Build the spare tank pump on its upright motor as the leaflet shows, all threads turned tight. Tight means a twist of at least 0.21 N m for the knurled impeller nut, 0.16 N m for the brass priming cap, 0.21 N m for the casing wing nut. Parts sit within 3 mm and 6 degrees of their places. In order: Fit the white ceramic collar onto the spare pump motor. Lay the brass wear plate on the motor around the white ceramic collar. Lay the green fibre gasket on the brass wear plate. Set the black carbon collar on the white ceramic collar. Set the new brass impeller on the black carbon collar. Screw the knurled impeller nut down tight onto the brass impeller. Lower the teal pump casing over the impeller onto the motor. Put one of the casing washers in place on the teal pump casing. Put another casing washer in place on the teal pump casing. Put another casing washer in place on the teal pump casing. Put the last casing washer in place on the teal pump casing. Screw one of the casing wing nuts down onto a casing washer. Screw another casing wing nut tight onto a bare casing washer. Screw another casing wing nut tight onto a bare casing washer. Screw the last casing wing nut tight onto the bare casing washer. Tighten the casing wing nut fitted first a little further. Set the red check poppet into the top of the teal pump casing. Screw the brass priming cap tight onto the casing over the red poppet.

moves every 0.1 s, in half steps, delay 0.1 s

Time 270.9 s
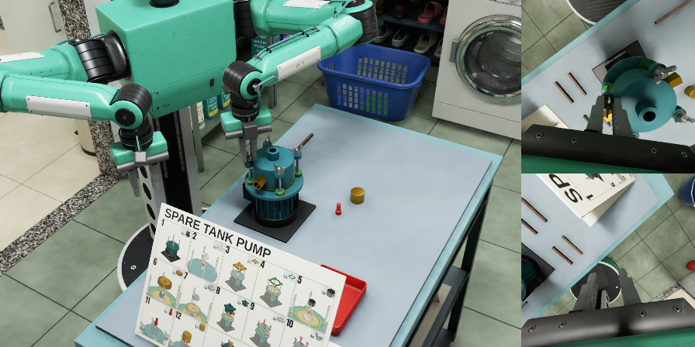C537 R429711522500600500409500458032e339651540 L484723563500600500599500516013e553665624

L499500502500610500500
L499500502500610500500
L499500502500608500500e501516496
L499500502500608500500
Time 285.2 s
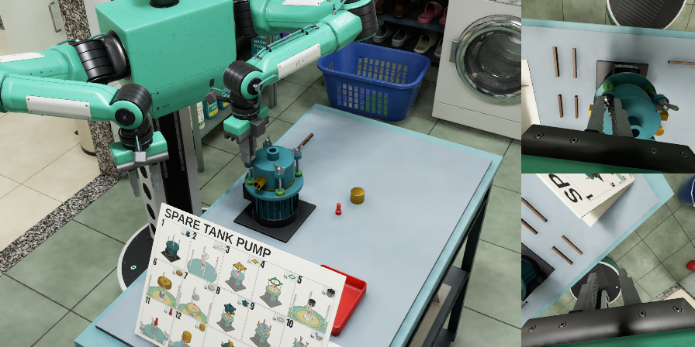C537 R429711522500600500409500458032e339651540 L484723563500600500570500571012e553662625

L501500503500610500500e502518497
L501500503500610500500
L501500503500610500500
L501500503500610500500
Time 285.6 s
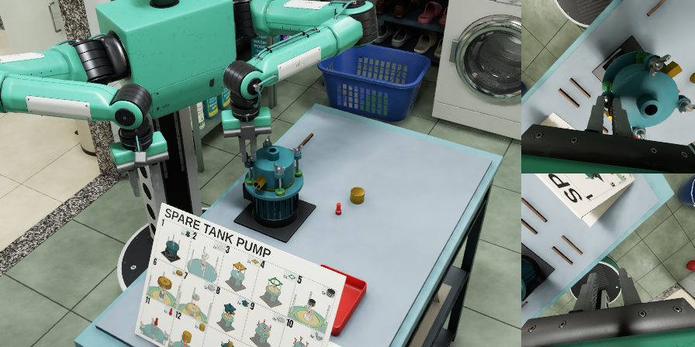C537 R429712522500600500409500458032e339651540 L484723563500600500600500500012e554666624

L501500503500610500500e501516496
L501500503500610500500
L501500503500610500500
L501500503501610498500
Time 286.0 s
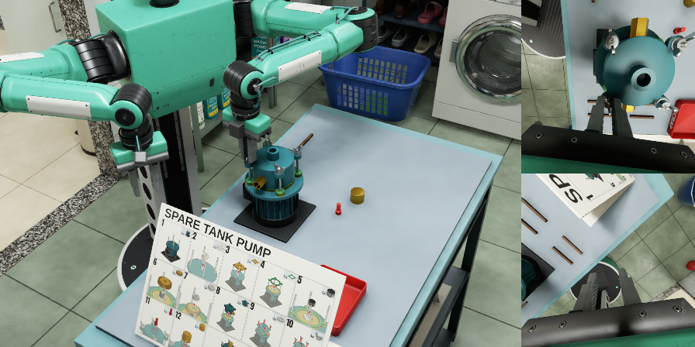C537 R429711522500600500409500458032e339650540 L484723563500600500570500428012e554669624

L501500503501610498500e499512497
L501500503500610500500
L501500503500610500500
L501500503500610500500e501512498
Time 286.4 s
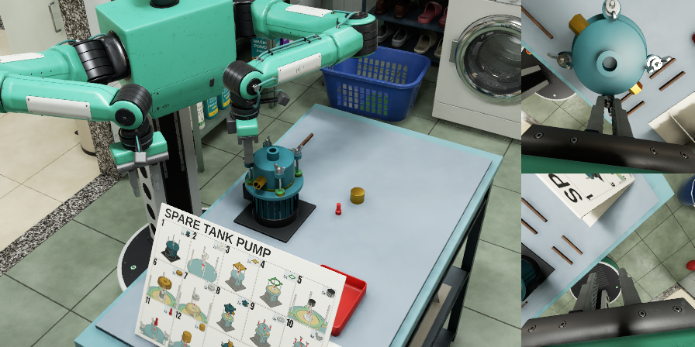C537 R429712522500600500409500458032e339651540 L484723563500600500498500400012e554673623

L501500503500610500500
L501500503500610500500
L501500503500610500500
L501500503500610500500e498514496
